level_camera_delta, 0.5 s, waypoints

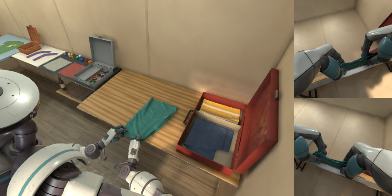R -118 993 656, 11 50 86, 27 -85 46, 0, tips 19 48 151, 25 69 154, 6 69 154. L -211 994 713, 70 49 51, -26 85 -46, 0, tips 23 -52 150, 30 -74 154, 6 -71 153. Base. Camera 1006, -3 67 74, 100 4 0

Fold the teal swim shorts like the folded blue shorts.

R508473513493500504499t506532486i504476490m501489495 L507472513493499505500t502474488i499524490m500508497 B500500500
